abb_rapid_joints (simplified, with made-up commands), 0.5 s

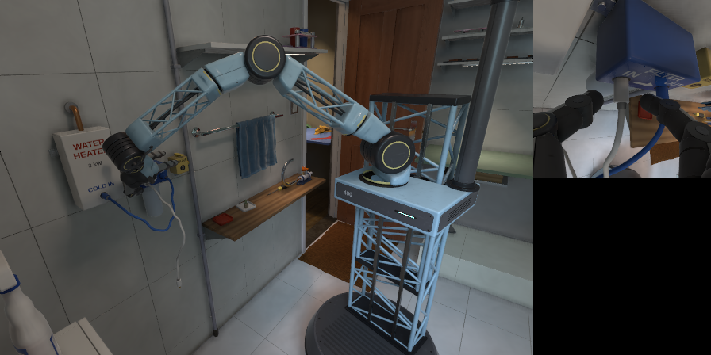R joints 33 49 14 75 113 -73 -14, 720 -542 1109, -28 -73 -62, -84 -14 53, 43, tips 0 -34 176, 30 122 159, 0 32 178, -30 122 159. Torso joints 566. Base. Camera 914 478 1467, -55 -75 -36, -80 60 -4
MoveAbsJ [32.8,49.5,13.7,75.1,112.8,-72.6,-14.0], v10, fine, tool0;
g_MoveTo 42.8;
Set_thumb [0.0,-34.4,175.6];
Set_index [30.3,121.6,159.4];
Set_middle [0.0,31.7,178.1];
Set_ring [-30.3,122.0,159.0];
Set_torso [566.1];
Set_base [0.0,0.0,0.0];

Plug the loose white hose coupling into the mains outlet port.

MoveAbsJ [32.2,49.1,14.0,74.7,113.2,-73.6,-14.4], v30, fine, tool0;
g_MoveTo 43.7;
Set_thumb [0.0,-35.2,175.4];
Set_index [30.3,124.7,157.4];
Set_middle [0.0,32.1,178.1];
Set_ring [-30.3,124.7,157.7];
